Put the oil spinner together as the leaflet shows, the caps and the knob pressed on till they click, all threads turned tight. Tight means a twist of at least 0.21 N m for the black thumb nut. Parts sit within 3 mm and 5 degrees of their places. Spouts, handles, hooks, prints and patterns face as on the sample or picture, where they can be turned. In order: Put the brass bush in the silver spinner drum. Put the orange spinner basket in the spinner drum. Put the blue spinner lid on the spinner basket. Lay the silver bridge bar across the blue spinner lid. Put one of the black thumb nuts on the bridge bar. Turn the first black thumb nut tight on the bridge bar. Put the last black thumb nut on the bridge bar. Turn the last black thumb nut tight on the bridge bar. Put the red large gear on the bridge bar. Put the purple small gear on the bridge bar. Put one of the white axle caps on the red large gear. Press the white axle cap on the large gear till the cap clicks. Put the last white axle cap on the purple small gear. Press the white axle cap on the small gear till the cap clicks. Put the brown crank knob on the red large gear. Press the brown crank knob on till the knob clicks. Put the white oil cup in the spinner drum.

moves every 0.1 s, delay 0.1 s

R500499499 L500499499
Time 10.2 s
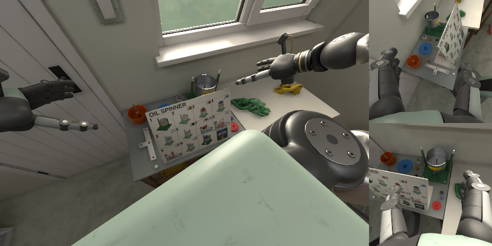C557 R568578358451566557578503563126t500425645i523574647m500574647r477574647e634552253 L428565304553559561565518426126t500576645i523426647m500426647r477426647e362559202

R500498499 L500498499
R500493499e501494500 L500494499e501495499
R500487499e500487500 L500487498e500487499
R500481498e500483500 L500481498e500482500
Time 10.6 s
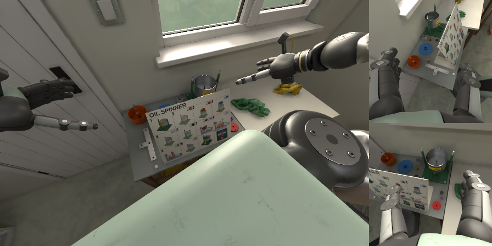C557 R568577359451566557578503563126t500425645i523574647m500574647r477574647e634552253 L428565304553559561565518426126t500576645i523426647m500426647r477426647e362559202

R501477498e500481501 L500477498e500480502
R500473499e500477501 L500473499e500477503
R500479499e500480501 L501479499e500481501
R500481499e500482501 L501481499e500482501
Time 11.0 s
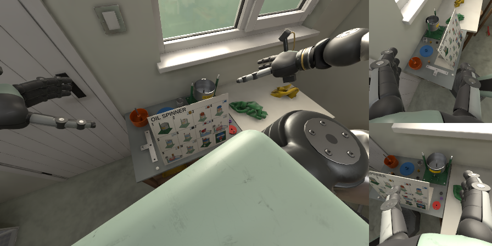C557 R568575358451566557578503563126t500425645i523574647m500574647r477574647e634552253 L428563304553559561565518426126t500576645i523426647m500426647r477426647e362559203

R500482499e500482500 L500482499e500483500
R500483499e500483500 L500483499e501483499
R500480498e500481500 L500481499e500481499
R500480498e500481500 L500481498e500482500
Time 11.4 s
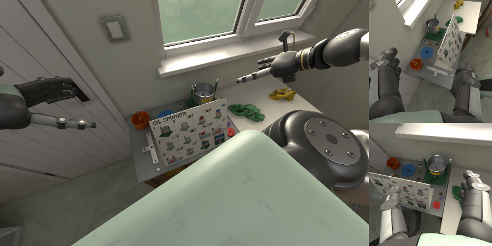C557 R568576358451566557578503563126t500425645i523574647m500574647r477574647e634552253 L428563304553559561565518426126t500576645i523426647m500426647r477426647e362558203

R500482499e500482500 L500482498e501483500
R500480499e500481501 L500481499e500481500
R500481499e500481500 L500481499e500481500
R500483499e500483500 L500482498e501483499
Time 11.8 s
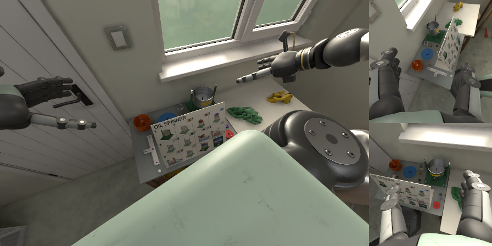C557 R568576358451566557578503563126t500425645i523574647m500574647r477574647e634551253 L428563304553559561565518426126t500576645i523426647m500426647r477426647e362558203

R500479499e500480500 L500479498e501480500
R500477498e500478500 L500478499e500478500
R501478498e500478500 L500478499e500478500
R501480499e500479500 L500479499e500479499
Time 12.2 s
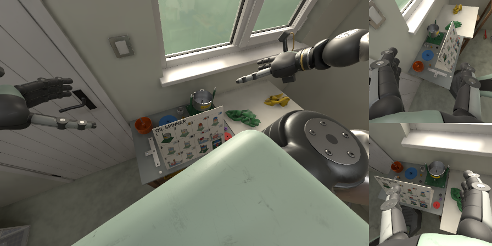C557 R568576358451566557578503563126t500425645i523574647m500574647r477574647e634552253 L428564304553559561565518426126t500576645i523426647m500426647r477426647e362559203

R500482499e500481500 L501483498e500482499
R500487499e500485499 L500488498e501485498
L500494499
R500498498
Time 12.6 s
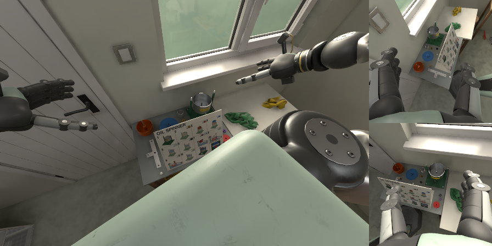C557 R568578359451566557578503563126t500425645i523574647m500574647r477574647e634553253 L428565304553559561565518426126t500576645i523426647m500426647r477426647e362560202

hold
R500498499
hold
hold
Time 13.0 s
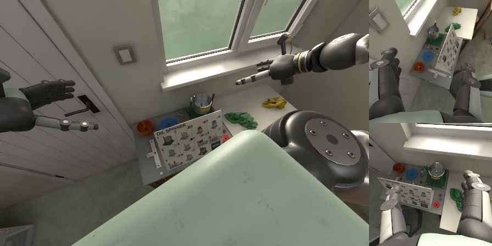C557 R568578358451566557578503563126t500425645i523574647m500574647r477574647e634553253 L428565304553559561565518426126t500576645i523426647m500426647r477426647e362560202

B497502509
B491506524
B485510539
B483511542
L498498493 B487509533
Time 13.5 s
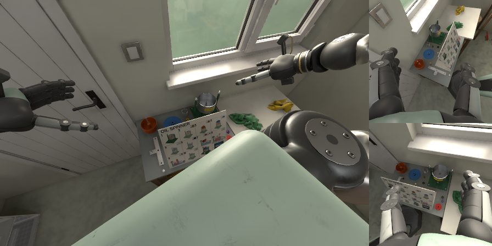C557 R568578358451566557578504563126t500425645i523574647m500574647r477574647e633553252 L428565303553559561565518426126t500576645i523426647m500426647r477426647e362560197

B494504516
hold
hold
hold
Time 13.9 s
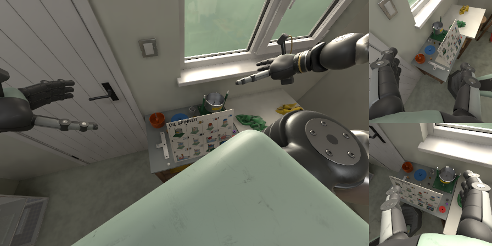C557 R569578359452566557578503563126t500425645i523574647m500574647r477574647e634553254 L428565304553559561565518426126t500576645i523426647m500426647r477426647e362560204

hold
hold
hold
hold
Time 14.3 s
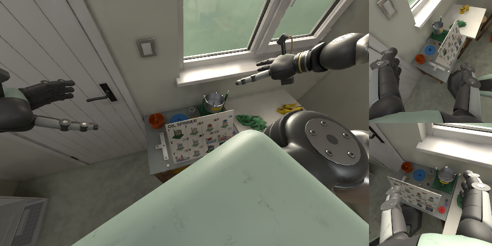C557 R568578358451566557578503563126t500425645i523574647m500574647r477574647e634553252 L428565304553559561565518426126t500576645i523426647m500426647r477426647e362560202

hold
hold
hold
hold
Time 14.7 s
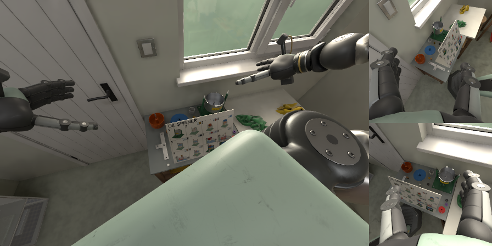C557 R568578359451566557578503563126t500425645i523574647m500574647r477574647e634553253 L428565304553559561565518426126t500576645i523426647m500426647r477426647e362560202

R499499498499501502500
R498500500497502503500
R496502503495504505500
R495504505494505507500e503503512
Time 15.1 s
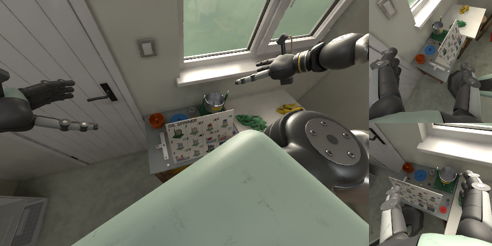C557 R568578359451566556579507561126t500425645i523574647m500574647r477574647e634553254 L428565304553559561565518426126t500576645i523426647m500426647r477426647e362560202

R494504506492506508500e502504515
R492504506491507509500e503502517
R490505507489508510500e501503519
R489506508487509511500e500503521
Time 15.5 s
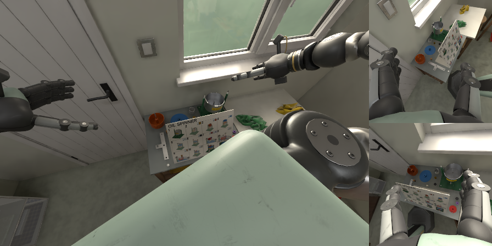C557 R565580362448567552582523552126t500425645i523574647m500574647r477574647e634554259 L428565304553559561565518426126t500576645i523426647m500426647r477426647e362560202

R488508509485510512500e500504524
R486509511484511513500e500503526
R484510511482513512500e499501529
R483511511480514512500e498500531
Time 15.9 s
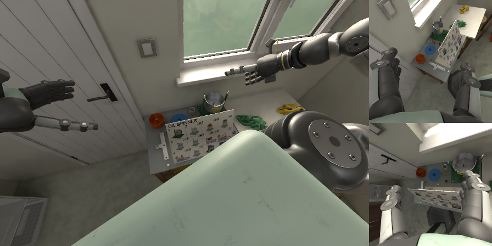C557 R559585367442568545581551529126t500425645i523574647m500574647r477574647e634555273 L428565304553559561565518426126t500576645i523426647m500426647r477426647e362560202

R482512511478515512500e496501532
R481513511477515511500e494501533
R479513511476516510500e493498536
R478514511476518509500e492497535
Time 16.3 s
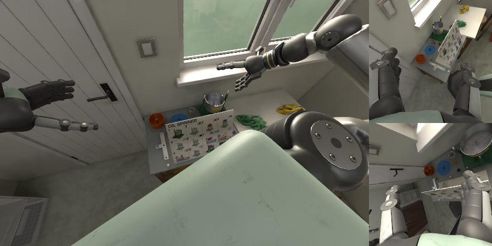C557 R551590371439571535575566496126t500425645i523574647m500574647r477574647e633556283 L428565304553559561565518426126t500576645i523426647m500426647r477426647e362560202

R478515510474519508500e489499534
R478514510474520507500e488497535
R477515510473521505500e485495537
R477516509473522503500e483494537
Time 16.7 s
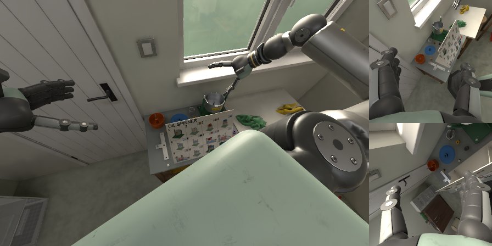C557 R542597376438575524559564451126t500425645i523574647m500574647r477574647e629554298 L428565304553559561565518426126t500576645i523426647m500426647r477426647e362560202

R478516509473522501500e481492537
R480515508475523500500
R480515507475525498500
R482514507476525496500
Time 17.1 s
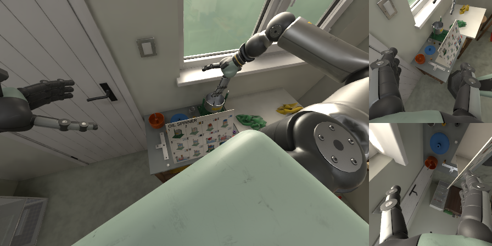C557 R533604380442580512534538414126t500425645i523574647m500574647r477574647e621551313 L428565304553559561565518426126t500576645i523426647m500426647r477426647e362559202

R483514508478525495500e475488530
R485513508480526494500e475485528 Le499498499
R487511508481527493500e474485526
R490509508483527492500e473486524
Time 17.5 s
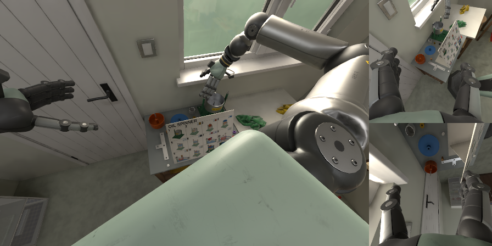C557 R525611384451587504499504400126t500425645i523574647m500574647r477574647e611547326 L428565304553559561565518426126t500576645i523426647m500426647r477426647e362559201

R491509507485526491500e472487523
R492506509488526491500e473485520
R493505509489526491500e473484518
R495503509491525491500e473484516
